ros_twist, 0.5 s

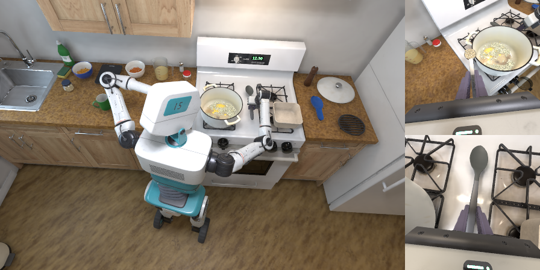R 672 -315 958, 37 18 -91, 25 -96 -9, 23. L 438 72 1144, 63 -17 -76, -26 -97 0, 13. Base. Camera -464 -267 2216, 54 14 -83, 29 -96 2

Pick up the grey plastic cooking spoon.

right_twist: {linear: {x: -0.007, y: 0.001, z: 0.221}, angular: {x: 0.02, y: 0.01, z: -0.03}}
right_gripper: {position: 0.001}
left_twist: {linear: {x: 0.000, y: 0.000, z: 0.000}, angular: {x: 0.00, y: 0.00, z: 0.00}}
left_gripper: {position: 0.000}
cmd_vel: {linear: {x: 0.000, y: 0.000}, angular: {z: 0.000}}
